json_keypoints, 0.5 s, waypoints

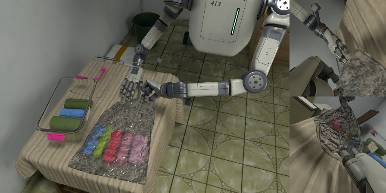R 119 -351 525, 24 0 -97, 97 -4 24, 27, tips 55 104 74, 27 143 96, 4 149 108, -17 145 98, -39 121 88. L 265 -264 648, 34 -69 -64, 90 44 0, 0, tips 15 -41 122, 18 -54 124, 6 -45 62, -10 -43 56, -22 -42 51. Camera 979 1 1458, -65 -23 -72, -31 95 -2
{"right": {"points": [90.6, -350.9, 641.4, 96.5, -349.9, 519.3, 142.4, -351.7, 530.6], "thumb": [55.2, 103.6, 74.1], "index": [26.7, 143.1, 96.4], "middle": [4.2, 148.7, 107.8], "ring": [-17.4, 144.8, 97.7], "little": [-39.2, 120.5, 88.3]}, "left": {"points": [224.2, -181.8, 725.3, 273.6, -259.9, 648.1, 255.7, -268.7, 648.1], "thumb": [14.8, -40.6, 122.5], "index": [17.5, -54.3, 123.8], "middle": [6.4, -45.1, 62.4], "ring": [-10.2, -43.4, 55.7], "little": [-21.9, -41.8, 50.8]}}

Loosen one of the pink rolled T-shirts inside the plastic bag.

{"right": {"points": [119.1, -347.1, 619.7, 112.9, -345.2, 497.5, 160.5, -348.5, 504.6], "thumb": [55.7, 104.1, 74.2], "index": [26.7, 143.8, 96.6], "middle": [4.1, 153.2, 102.2], "little": [-39.5, 122.4, 85.5]}, "left": {"points": [222.0, -189.5, 725.0, 271.5, -267.6, 647.8, 253.6, -276.4, 647.8], "thumb": [16.8, -54.9, 116.8], "index": [19.3, -40.3, 117.7], "middle": [6.4, -44.4, 63.1], "ring": [-10.3, -43.7, 55.5], "little": [-21.5, -41.8, 50.8]}}
